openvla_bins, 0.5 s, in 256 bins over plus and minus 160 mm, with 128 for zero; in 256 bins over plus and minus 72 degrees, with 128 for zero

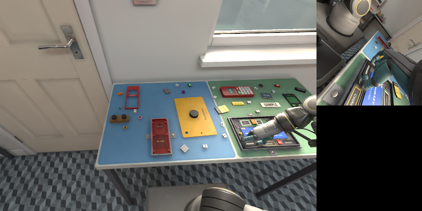R 334 140 561, -11 67 73, -99 -4 -11, 27, tips 13 12 91, 13 66 91, 5 38 53. Base. Head -3 48. Camera 1326, 0 -67 -74

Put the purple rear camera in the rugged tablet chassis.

103 88 134 128 146 145 93 128 128 128 129 129 128 128 127 135 128 128 128 128 128
